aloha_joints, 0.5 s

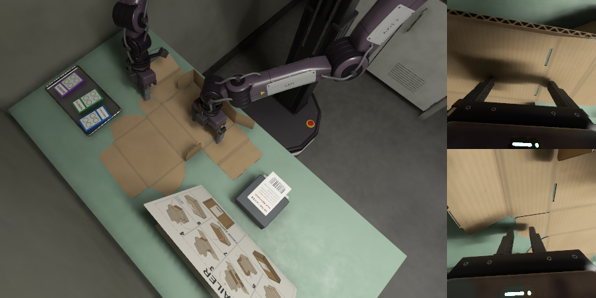R joints 61 36 -95 59 -42 -8 113, 592 -254 27, 27 11 -96, 5 99 13, 30. L joints 23 -2 -37 62 -19 -72 55, 521 -2 16, 18 0 -98, -1 100 0, 109. Torso joints 868. Base. Camera 760 314 902, -24 -24 -94, -72 70 1
[0.400, -0.027, -0.642, 1.079, -0.339, -1.250, 0.964, 0.99, 1.073, 0.630, -1.659, 1.029, -0.740, -0.138, 1.970, 0.28, 0.868, 0.000, 0.000, 0.000]

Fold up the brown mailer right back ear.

[0.414, -0.034, -0.674, 1.015, -0.322, -1.220, 0.960, 1.00, 1.056, 0.600, -1.664, 0.989, -0.728, -0.152, 1.967, 0.28, 0.866, 0.000, 0.000, 0.000]
